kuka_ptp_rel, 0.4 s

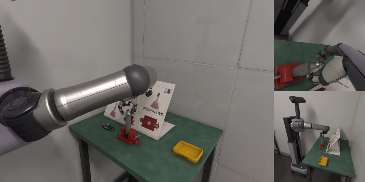R joints 112 37 57 78 149 83 77, 480 -108 152, -1 0 -100, -63 77 0, 37, tips 13 14 104, 20 64 105, 5 64 105, -9 34 55. Torso joints 787. Camera -43 -605 509, 72 61 -32, 65 -76 1

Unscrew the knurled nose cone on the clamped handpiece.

PTP_REL {A1 0.04, A2 0.80, A3 -0.23, A4 0.88, A5 0.10, A6 -1.83, A7 1.26}
GRIP(37.2)
